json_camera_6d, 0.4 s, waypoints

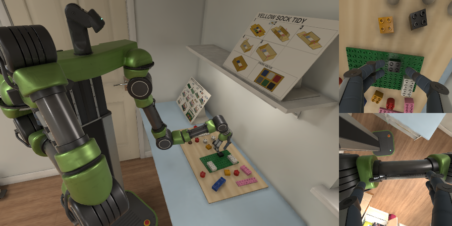R -311 49 480, -2 84 54, 76 36 -54, 126, tips 0 -75 146, 12 74 147, -12 74 147. L 347 240 1223, -7 85 52, 91 -16 38, 43, tips 0 30 145, 12 -30 147, -12 -30 147. Base. Camera 1699, 2 -84 -54
{"right": {"position": [-0.311, 0.049, 0.480], "rotation": [0.648, -0.396, 0.651, 0.761, 0.362, -0.538], "gripper": 0.126, "thumb": [0.000, -0.075, 0.146], "index": [0.012, 0.074, 0.147], "middle": [-0.012, 0.074, 0.147]}, "left": {"position": [0.347, 0.240, 1.223], "rotation": [-0.404, -0.496, 0.769, 0.913, -0.157, 0.378], "gripper": 0.043, "thumb": [0.000, 0.030, 0.145], "index": [0.012, -0.030, 0.147], "middle": [-0.012, -0.030, 0.147]}, "base": [0.000, 0.000, 0.000]}

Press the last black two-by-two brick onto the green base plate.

{"right": {"position": [-0.311, 0.048, 0.481], "rotation": [0.648, -0.397, 0.650, 0.762, 0.361, -0.538], "gripper": 0.126, "thumb": [0.000, -0.075, 0.146], "index": [0.012, 0.074, 0.147], "middle": [-0.012, 0.074, 0.147]}, "left": {"position": [0.339, 0.187, 1.314], "rotation": [-0.682, -0.405, 0.609, 0.731, -0.347, 0.587], "gripper": 0.053, "thumb": [0.000, 0.035, 0.146], "index": [0.012, -0.035, 0.147], "middle": [-0.012, -0.034, 0.147]}, "base": [0.000, 0.000, 0.000]}
